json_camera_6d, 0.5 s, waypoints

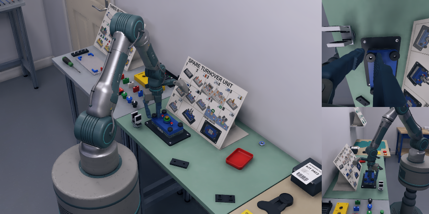R -21 36 2165, 2 82 58, 96 -18 21, 29. Base. Camera 2218, -2 -81 -58
{"arm": {"position": [-0.021, 0.036, 2.165], "rotation": [-0.276, -0.548, 0.789, 0.961, -0.176, 0.213], "gripper": 0.029}, "base": [0.000, 0.000, 0.000]}

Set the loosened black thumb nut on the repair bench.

{"arm": {"position": [-0.023, 0.036, 2.166], "rotation": [-0.478, -0.496, 0.725, 0.878, -0.290, 0.380], "gripper": 0.000}, "base": [0.000, 0.000, 0.000]}
